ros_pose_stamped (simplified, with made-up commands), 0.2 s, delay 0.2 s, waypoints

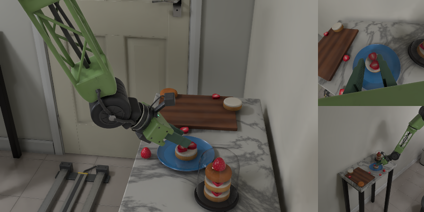R 898 -55 50, 75 -22 -63, -29 -96 0, 34. Base. Camera 361 -632 604, 54 68 -50, 78 -62 -1
pose: {position: {x: 0.8984, y: -0.0555, z: 0.0505}, orientation: {x: 0.892, y: -0.131, z: 0.428, w: 0.063}}
gripper: {position: 0.0336}
base: {forward: 0.0000, left: 0.0000, turn_left: 0.000}

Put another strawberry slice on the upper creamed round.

pose: {position: {x: 0.9307, y: -0.0448, z: 0.0708}, orientation: {x: 0.894, y: -0.131, z: 0.425, w: 0.061}}
gripper: {position: 0.0716}
base: {forward: 0.0001, left: 0.0000, turn_left: 0.000}
